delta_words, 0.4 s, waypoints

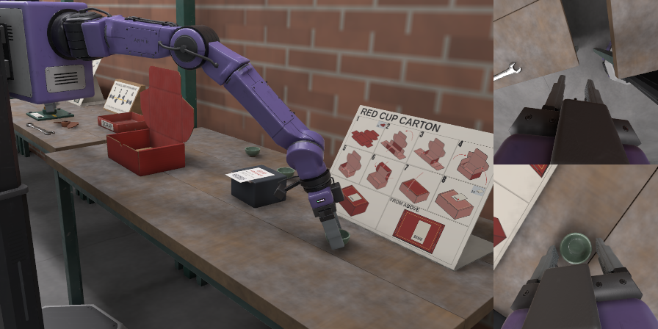R 210 483 987, 37 93 -4, -12 0 -99, 75. L -744 367 1811, 9 99 10, 22 8 -97, 40. Base. Camera 509, 1 31 95, 100 -2 0

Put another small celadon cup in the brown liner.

R right 0 close 25 L right 0 B500500500
